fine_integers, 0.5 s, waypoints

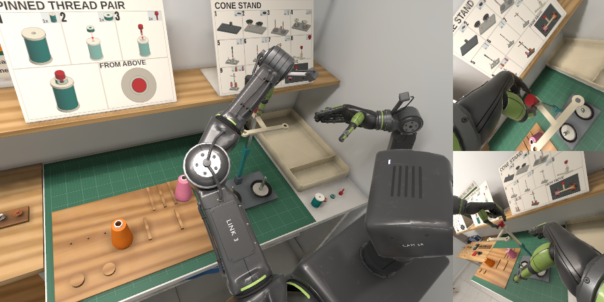R 358 -284 1183, 16 89 -42, 98 -18 0, 96, tips 15 -12 123, 21 106 124, 4 106 125, -13 107 122, -28 104 102. L 519 -117 1202, 1 0 -100, -85 53 -1, 20, tips 15 -22 124, 15 -71 125, 7 -45 66, -10 -41 59, -22 -40 53. Base. Camera 43 415 1681, 53 -48 -70, -56 -81 14
35832,-28446,118261,-16753,-14034,-10732,9600,1496,-1202,12307,2110,10571,12422,396,10625,12529,-1254,10675,12161,-2815,10440,10220,51907,-11655,120201,-15135,27436,-98,2025,1513,-2248,12415,1526,-7064,12537,654,-4482,6619,-992,-4113,5917,-2187,-4038,5330,0,0,0

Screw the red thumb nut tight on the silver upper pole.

35823,-28441,118264,-16754,-14037,-10733,9600,1493,-1193,12310,2113,10562,12425,393,10616,12531,-1256,10666,12164,-2815,10434,10224,51901,-11650,120209,-15135,27435,-101,0,1568,-4272,11992,1763,-5022,12072,654,-4480,6883,-993,-4118,6075,-2112,-4069,5495,-12,17,3
